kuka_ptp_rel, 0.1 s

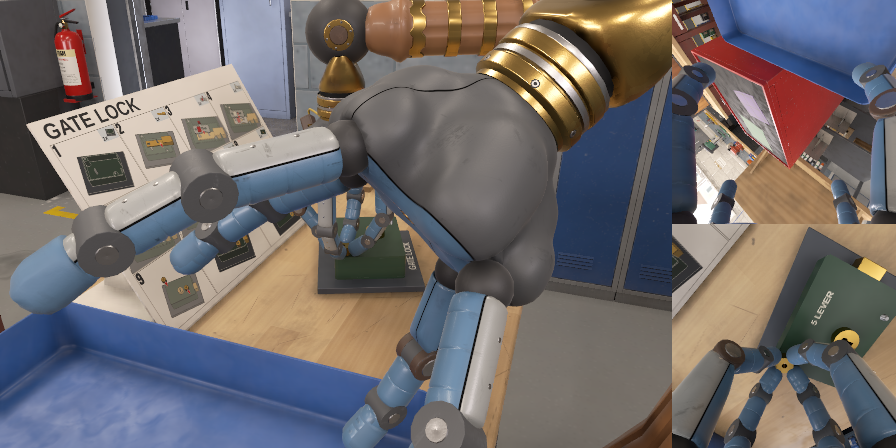R joints 106 -26 -108 81 -25 -89 -162, 590 -5 915, 0 0 -100, -97 24 0, 16, tips 0 -18 178, 19 -1 177, 1 18 177, -17 0 177. L joints 14 -14 10 121 0 -57 15, 586 482 1090, 69 32 -64, -49 -45 -75, 195, tips 0 110 179, 110 0 179, 0 -110 179, -110 0 179. Torso joints 659. Base. Camera 517 700 1274, 10 -90 -42, -99 -10 -2

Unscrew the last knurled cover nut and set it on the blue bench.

R: PTP_REL {A1 -0.26, A2 -0.11, A3 0.30, A4 0.30, A5 -0.18, A6 -0.21, A7 0.86}
R: GRIP(17.2)
R: SET_thumb({thumb_x 0.0, thumb_y -2.5, thumb_z 1.0})
R: SET_index({index_x 3.5, index_y 0.0, index_z 1.5})
R: SET_middle({middle_x 0.0, middle_y 3.0, middle_z 1.5})
R: SET_ring({ring_x -3.0, ring_y 0.0, ring_z 1.5})
